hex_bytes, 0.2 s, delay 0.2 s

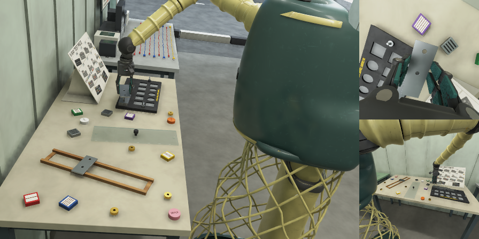R -191 724 1570, 0 100 0, -98 0 -22, 50. Base. Camera 835, 6 48 87, 99 -13 0

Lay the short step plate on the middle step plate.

7677FB86C8158068ADA95800800800
